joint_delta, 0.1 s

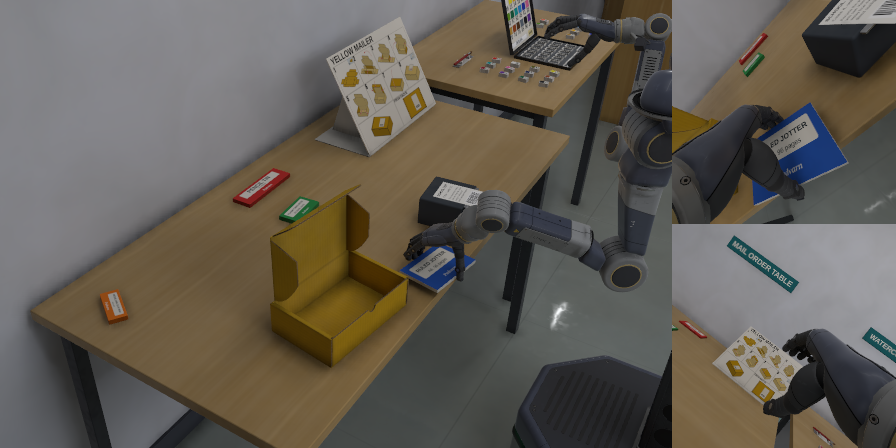R joints 30 28 30 124 66 -100 -35, 429 -331 327, 67 22 -71, 68 22 70, 83, tips 15 -2 124, 21 96 126, 4 96 125, -12 97 122, -27 93 108. L joints 30 4 -1 105 23 -77 -36, 440 312 23, 3 0 -100, -99 15 -3, 96, tips 11 11 122, 21 -105 123, 3 -105 123, -13 -111 120, -30 -108 100. Torso joints 570. Base. Camera -72 1557 1040, 44 -70 -57, -84 -54 1

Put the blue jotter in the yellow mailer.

R500500500500500500499501t500500500i500500500m500500500r500500500l499504498 L492542494496491470528490t493492500i500506501m500507501r500499500l500499500 B500500500
